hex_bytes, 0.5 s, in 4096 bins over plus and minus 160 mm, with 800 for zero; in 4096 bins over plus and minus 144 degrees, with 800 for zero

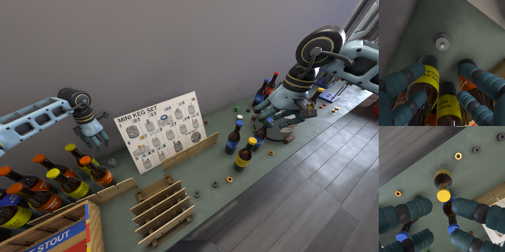R 260 299 301, 0 100 0, -100 0 2, 16, tips 18 -16 109, 19 17 109, -19 16 109, -19 -16 109. L -398 475 356, -6 99 -12, 90 0 -44, 36, tips 19 26 131, 19 -26 131, -19 -25 131, -19 26 131. Base. Head 0 45. Camera 1370, 0 71 70, 100 0 0

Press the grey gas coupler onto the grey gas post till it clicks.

800800800800800800D94800800800800800800800800800800800800857801A07800800800ACC800800800800800800800800800800800800800800800800800
